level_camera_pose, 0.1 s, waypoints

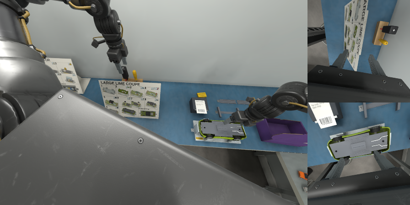R 469 585 190, 0 100 0, 100 0 -4, 88. L -168 396 444, 0 100 0, 16 0 99, 62. Base. Camera 1616, 0 87 49, 100 0 0
R617646298500600500600500496088 L458599361500600500516500599062 B500500500

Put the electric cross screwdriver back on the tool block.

done
